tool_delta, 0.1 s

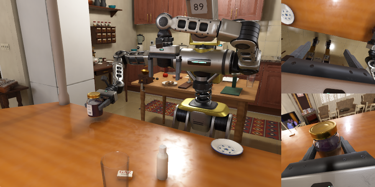R -221 329 883, -45 21 -87, -89 0 46, 71. L 94 171 811, 0 100 0, -84 0 54, 110. Camera 399, 0 29 96, 100 1 0

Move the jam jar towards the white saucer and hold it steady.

R503448499504500499490 L542506529500501500500
